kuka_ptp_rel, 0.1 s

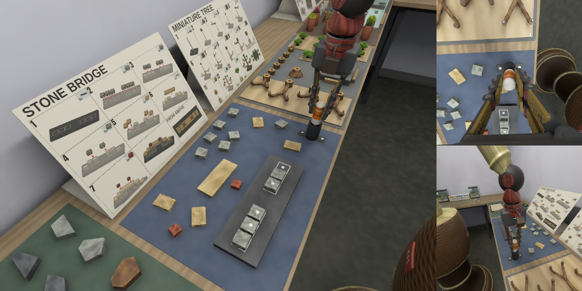R joints 32 15 37 96 0 31 -123, 472 -274 105, 1 0 -100, -100 0 -1, 24. Torso joints 265. Base. Camera 397 365 545, 39 -60 -70, -86 -51 -4

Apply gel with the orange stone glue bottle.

PTP_REL {A1 0.01, A2 0.33, A3 0.09, A4 -0.21, A5 0.01, A6 -0.21, A7 -0.02}
GRIP(21.2)
